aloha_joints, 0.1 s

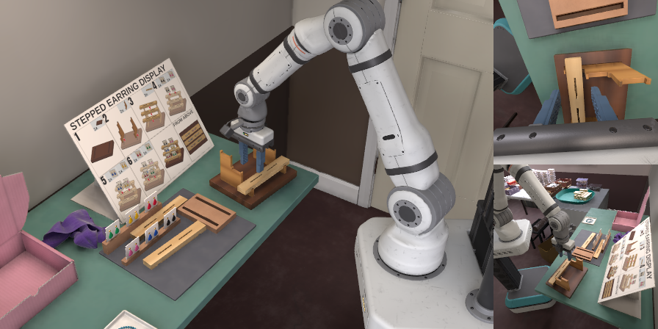R joints 39 26 114 0 40 -90, 431 -302 114, 0 0 -100, 77 -64 0, 46. Torso joints 482. Base. Camera 387 1021 1111, 4 -80 -60, -100 -4 -1
[0.683, 0.455, 1.982, -0.003, 0.704, -1.563, 0.42, 0.482, 0.000, 0.000, 0.000]

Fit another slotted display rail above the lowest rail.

[0.583, 0.456, 1.964, 0.001, 0.723, -1.466, 0.42, 0.482, 0.000, 0.000, 0.000]
